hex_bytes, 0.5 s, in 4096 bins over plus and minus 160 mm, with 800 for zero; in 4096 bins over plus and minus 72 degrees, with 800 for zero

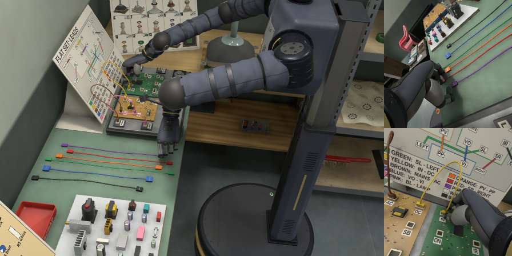R -180 1073 1500, -10 95 -30, -98 -4 20, 0, tips 14 39 125, 18 56 126, 6 45 63, -10 43 56, -22 42 51. L -25 1117 1153, 0 100 0, 10 0 99, 10, tips 17 -29 107, 17 -65 108, 6 -44 74, -10 -40 66, -21 -39 60. Base. Camera 1899, 5 65 76, 100 -7 0

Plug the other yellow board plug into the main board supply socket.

800800800800800800DD57E765C8697C59A28608007EA8888037E38618037DC8728198029367FF80081DE42800800800800800800800800800800800800800800800800800800
